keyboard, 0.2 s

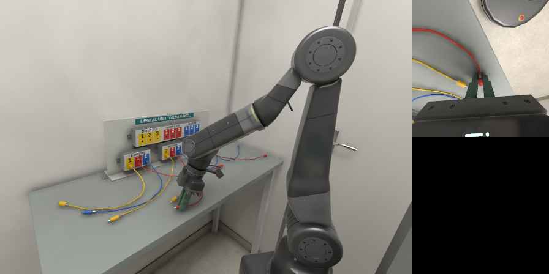R -49 428 536, -29 95 -11, 34 0 -94, 11. Base. Camera 1298, 2 31 95, 100 -8 0

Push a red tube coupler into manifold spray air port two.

> d3 r17 w9 e1 x11
